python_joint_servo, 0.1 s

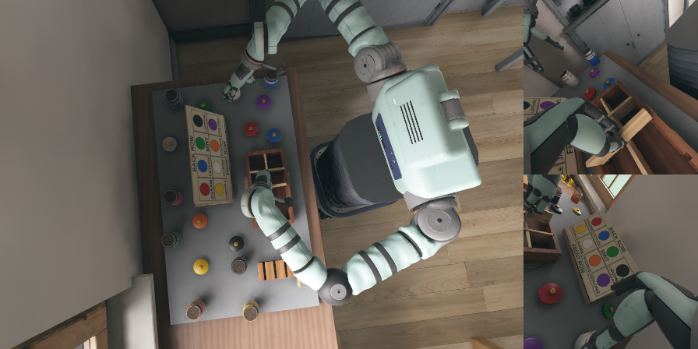R joints 43 92 -10 123 107 -81 51, 496 -303 167, 0 0 -100, 94 34 0, 81, tips 13 -10 103, 18 89 104, 3 90 105. L joints 96 40 -66 89 133 -90 0, 493 -1 97, -12 21 -97, 13 97 20, 2, tips 14 -30 105, 18 -44 105, 4 -45 105. Torso joints 139. Base. Camera 541 98 1105, -4 -14 -99, -96 27 0
right.servo_j([0.744, 1.609, -0.169, 2.153, 1.868, -1.405, 0.890])
right.gripper.move(0.081)
right.move_thumb(0.013, -0.010, 0.103)
right.move_index(0.018, 0.089, 0.104)
right.move_middle(0.003, 0.090, 0.105)
left.servo_j([1.683, 0.707, -1.160, 1.560, 2.325, -1.564, -0.009])
left.gripper.move(0.002)
left.move_thumb(0.014, -0.030, 0.105)
left.move_index(0.018, -0.044, 0.105)
left.move_middle(0.004, -0.045, 0.105)
torso.move(0.139)
base.move(0.000, 0.000, 0.000)

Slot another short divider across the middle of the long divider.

right.servo_j([0.747, 1.608, -0.171, 2.153, 1.868, -1.406, 0.891])
left.servo_j([1.680, 0.718, -1.158, 1.596, 2.285, -1.547, -0.006])
left.gripper.move(0.000)
left.move_thumb(0.016, -0.042, 0.101)
left.move_index(0.017, -0.038, 0.103)
left.move_middle(0.004, -0.042, 0.103)
